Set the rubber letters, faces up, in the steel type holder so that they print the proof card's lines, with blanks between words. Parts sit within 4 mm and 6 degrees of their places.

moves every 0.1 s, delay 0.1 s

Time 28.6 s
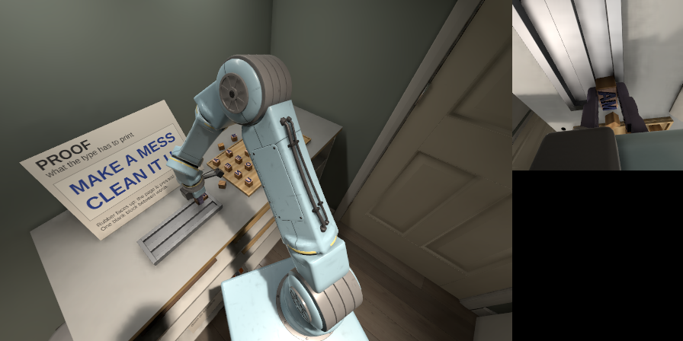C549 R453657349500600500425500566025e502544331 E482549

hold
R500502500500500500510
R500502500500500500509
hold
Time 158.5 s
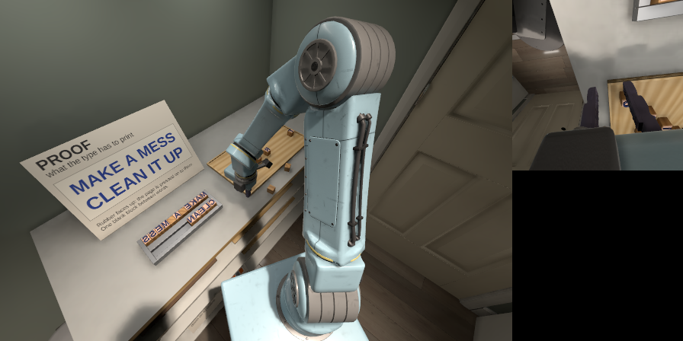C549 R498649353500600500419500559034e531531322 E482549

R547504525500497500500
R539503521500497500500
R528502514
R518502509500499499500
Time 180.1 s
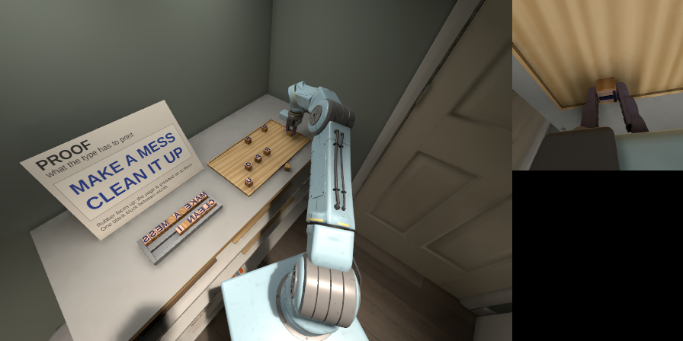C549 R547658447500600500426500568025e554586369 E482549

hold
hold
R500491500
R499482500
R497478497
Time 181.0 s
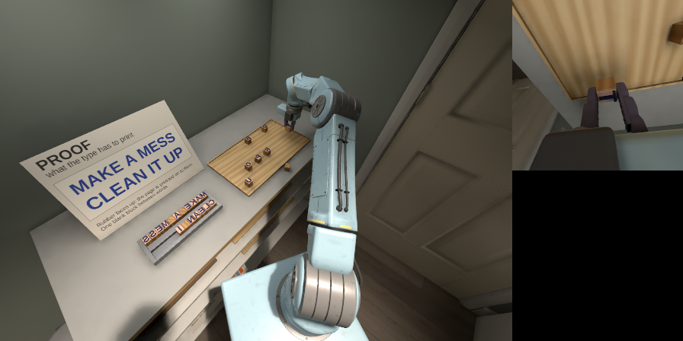C549 R540646439500600500426500568025e554572362 E482549

R465494456
R461497452
R460499451
R459499450
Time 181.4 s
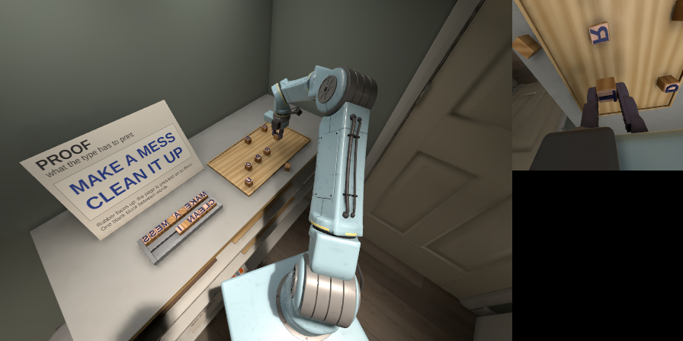C549 R524645419500600501426500568025e550556352 E482549

R458499449
R458500449499499500500
R459500450
R459499449
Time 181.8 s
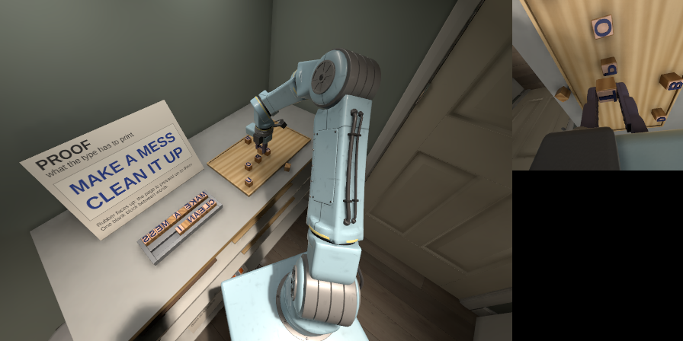C549 R506645397500600500426500567025e541545342 E482549

R458499449
R459500450
R458500449
R459499450
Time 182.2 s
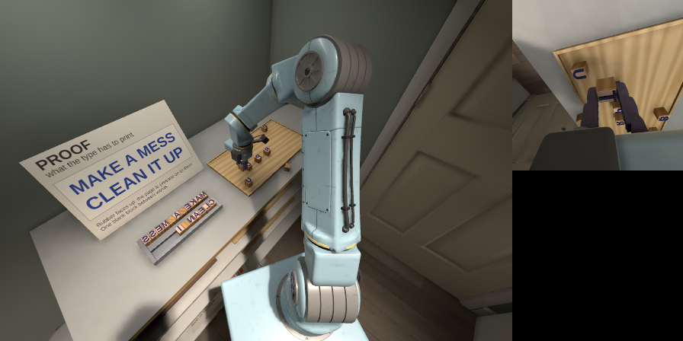C549 R490645377500600500426500567025e533540336 E482549

R459499450
R458499449
R459500450500499500500
R459501449
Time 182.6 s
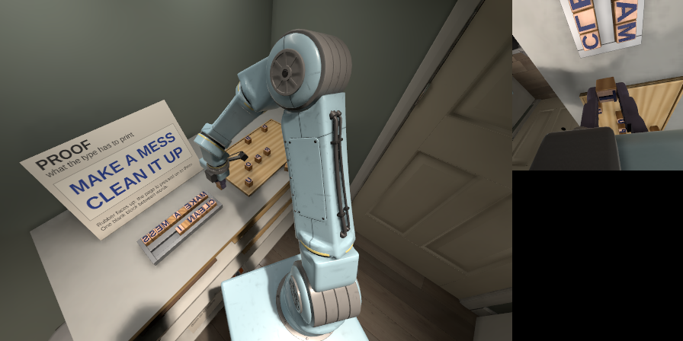C549 R471645355500600500426500567025e522536328 E482549

R458501449
R460501451
R459502450
R463503454
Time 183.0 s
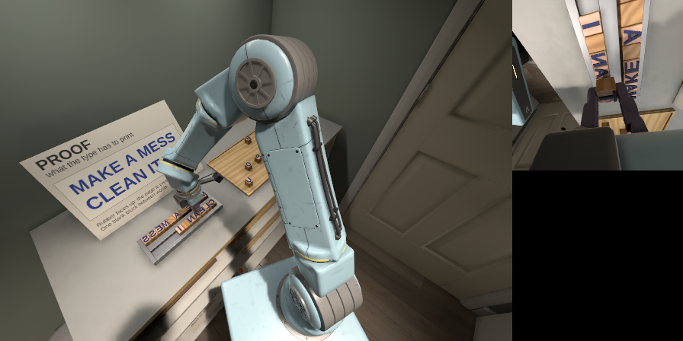C549 R451645330500600500425500567025e506535319 E482549

R468503461
R477501473
R485500482
R494500492
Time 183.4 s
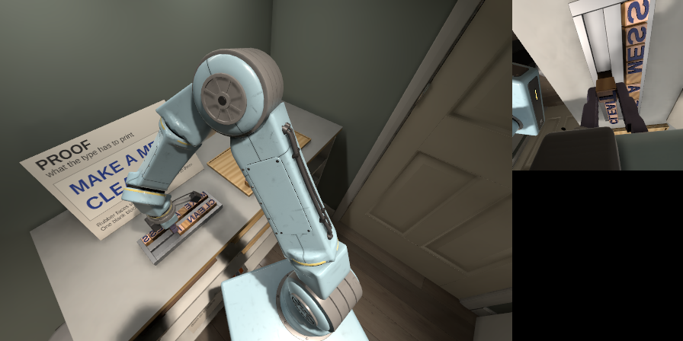C549 R440646317500600500425500567025e497537315 E482549

R498501497
hold
R500500501
hold
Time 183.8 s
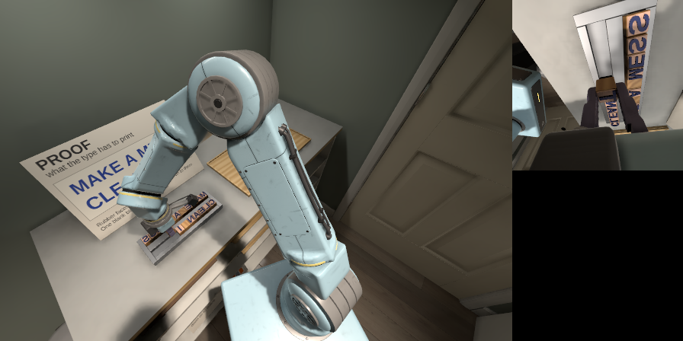C549 R440646316500600500425500567025e497537315 E482549

hold
hold
R500505500
R500511501
R500514501
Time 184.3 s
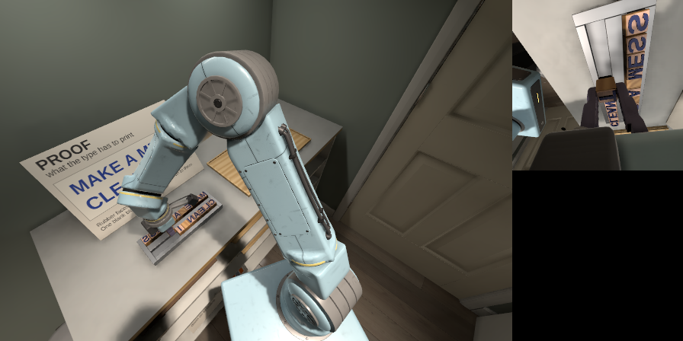C549 R440647316500600500425500567025e496537315 E482549

R501514500
R501513499
R501512500
R501510502
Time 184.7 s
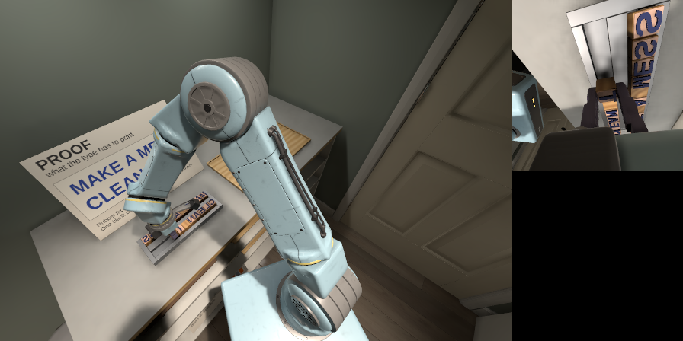C549 R440653316500600500425500567025e492540317 E482549

R502508502
R501505502
R501504501
hold
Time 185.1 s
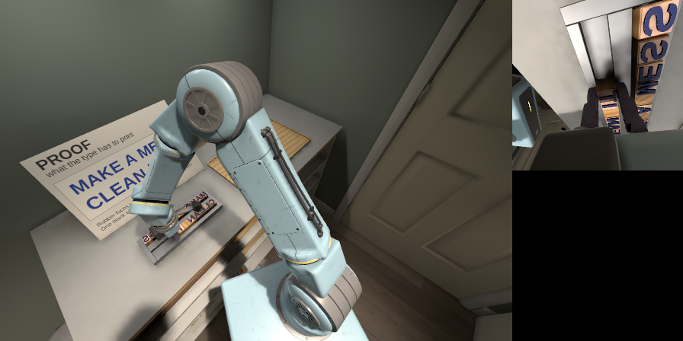C549 R440657317500600500425500566025e491542318 E482549

hold
hold
R501500501500500500510
R501500501500500500509
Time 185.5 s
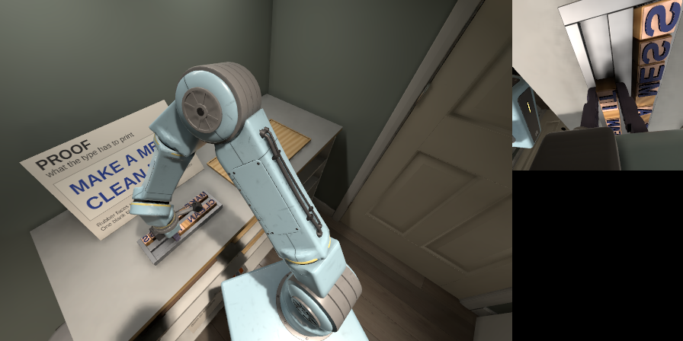C549 R441657317500600500425500566025e490542318 E482549

hold
hold
R500498500
R500496499
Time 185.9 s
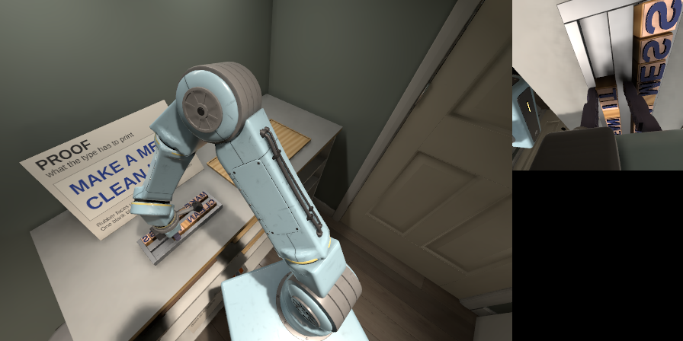C549 R441657317500600500425500566034e491542318 E482549

R500491499
R500486500
R502484502
R505487504500501500500
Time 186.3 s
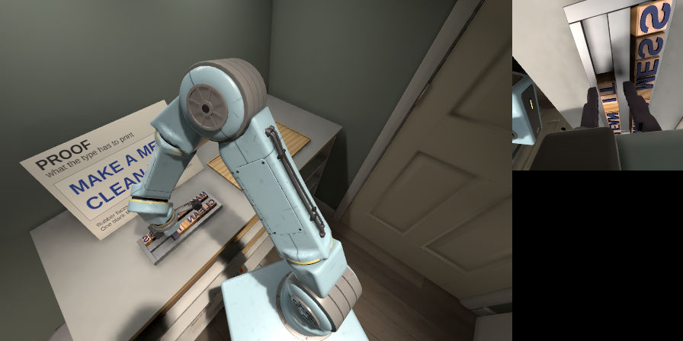C549 R441653317500600500425500566034e494539317 E482549

R513490510500505499500
R523493518500509499500
R534495527500512500500
R542497533500515500500
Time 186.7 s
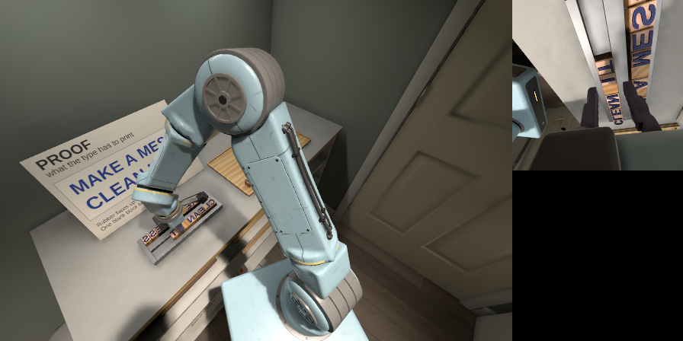C549 R447649321500600500430500572034e500536316 E482549

R547498537500517500500
R548499538500517500500
R550500540500518500500
R548500539500518500500
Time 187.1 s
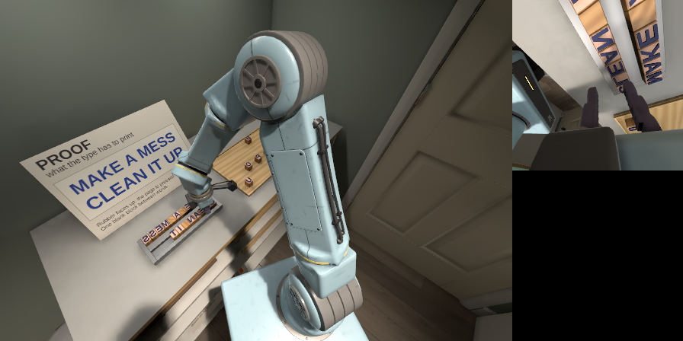C549 R467648337500600500450500586034e513533318 E482549

R549501538500518499500
R549501538500518499500
R547500538500517500500
R549500539500518500500
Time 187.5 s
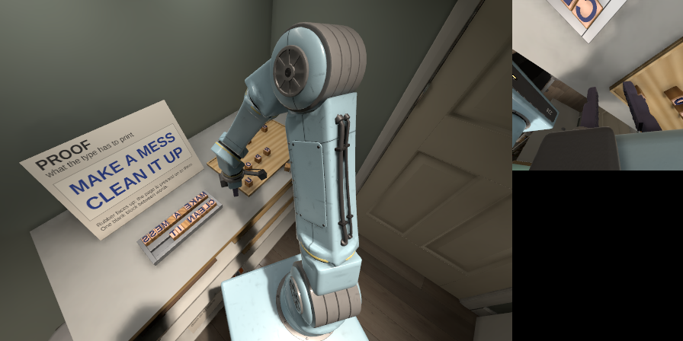C549 R490648356500600500479500598034e527532323 E482549

R549501539501518500500
R547502538501517500500
R549502540500518499500
R548503538500518499500
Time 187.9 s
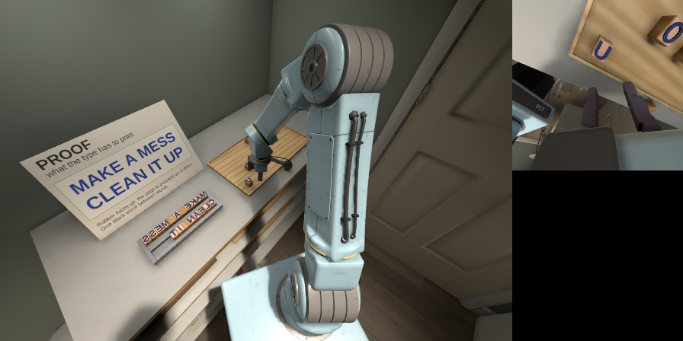C549 R512648374500600500506500600034e537535329 E482549

R544504535500517500500
R539504531500516500500
R531503524500512499500
R519502516501506500500
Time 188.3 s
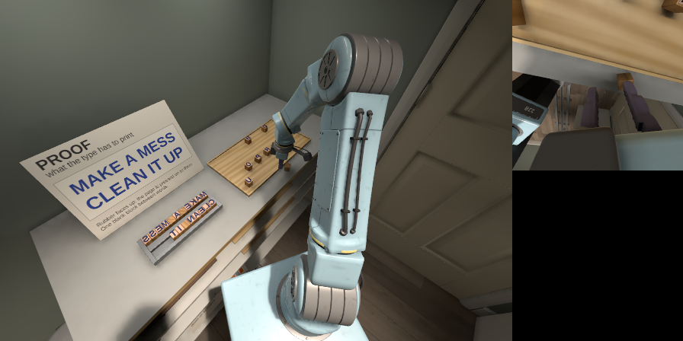C549 R531650388500600499531501595034e544540335 E482549

R510501509501502500500
R504500503
hold
R500500500
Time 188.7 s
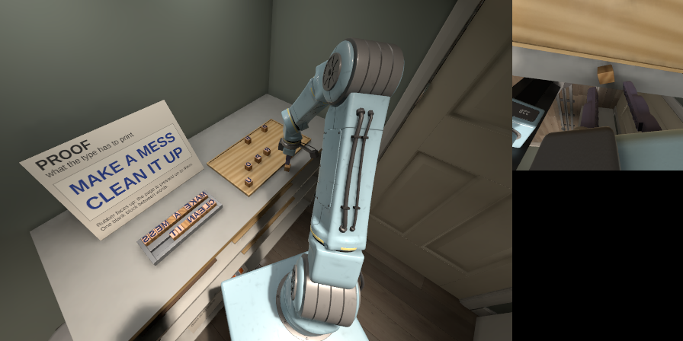C549 R535650391500600500534500594034e546541336 E482549

hold
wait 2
R500507499500501500500
R500514499
R500517500
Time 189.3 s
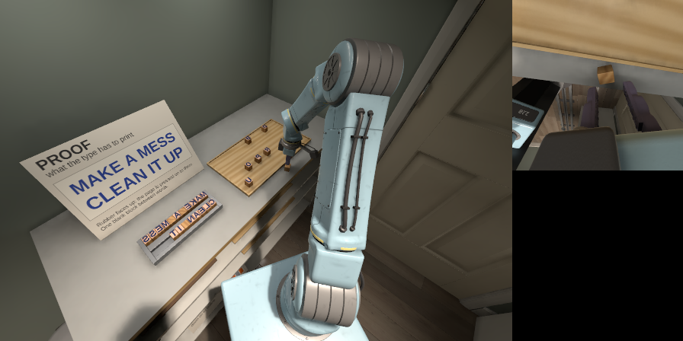C549 R535652391500600500534500594034e546542338 E482549

R500516500
R500513501
R500508501
R500503501
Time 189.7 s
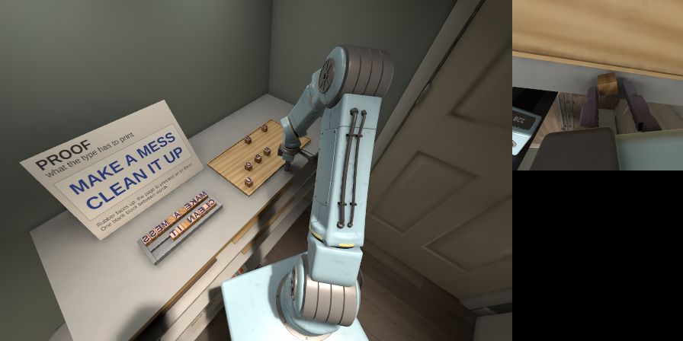C549 R535659391500600500535500594034e546545341 E482549

hold
R500500500500500500466
hold
hold
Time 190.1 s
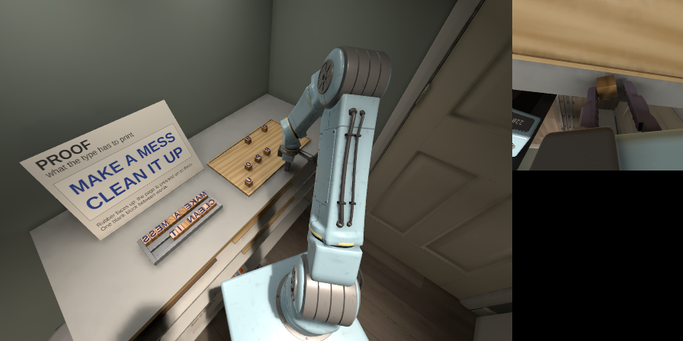C549 R535659392500600500535500594027e546545342 E482549

hold
hold
hold
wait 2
R500489500
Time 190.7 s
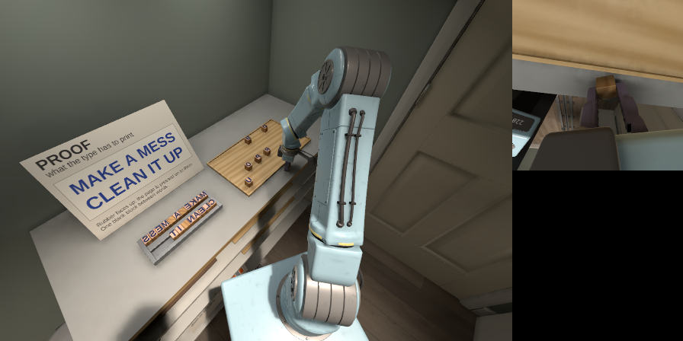C549 R535659392500600500535500594025e546545342 E482549

R500477500
R497473498500499500500
R492477494500497500500
R482482486500494500500
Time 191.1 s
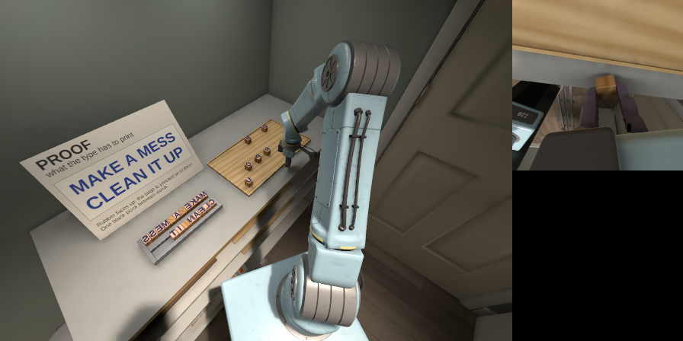C549 R534650391500600500533500594025e545540335 E482549

R470487476500490500500
R459492467499486500500
R452495461499483500500
R450497460500482500500
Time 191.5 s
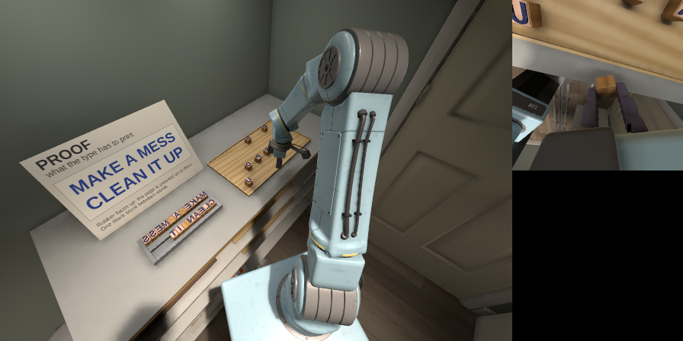C549 R522645381500600500520500598025e540535329 E482549

R448499459500482500500
R449500459500482500500
R449500458500482500500
R449500458499482501500
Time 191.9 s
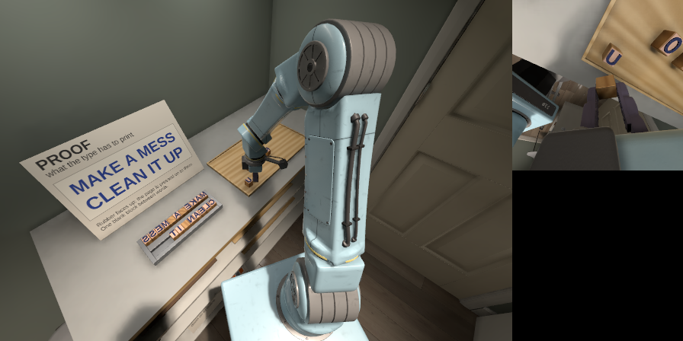C549 R497645361501600500489500599025e528531320 E482549

R449500460499483501500
R449500460500483500500
R449500459500482500500
R450500459500482500500
